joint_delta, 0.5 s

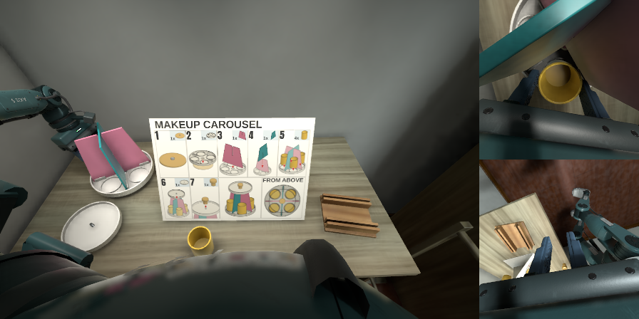R joints 109 93 -106 119 -75 90 -78, 317 -377 241, -7 25 -97, -97 -25 0, 25. L joints 84 70 -121 44 -49 71 -125, 396 618 82, 2 -27 -96, -100 -5 -1, 64. Torso joints 457. Base. Head 19 48. Camera 104 26 583, 63 22 -74, 33 -95 0

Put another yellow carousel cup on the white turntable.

R500501500501500500500500 L575529509483446581491500 B500500500 E501500
